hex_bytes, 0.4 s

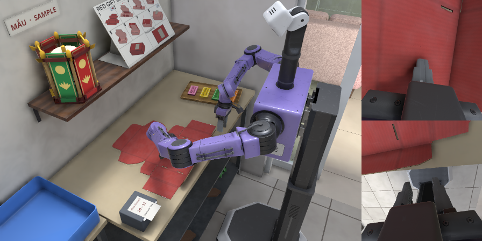R 175 1048 1230, -7 99 -12, 45 14 88, 40. L -41 1127 1136, 50 84 20, 80 -37 -47, 0. Base. Camera 1947, -2 63 78, 100 3 0

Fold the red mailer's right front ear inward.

82983B9C28408A87EAFF9800800800800800800FFF800800800
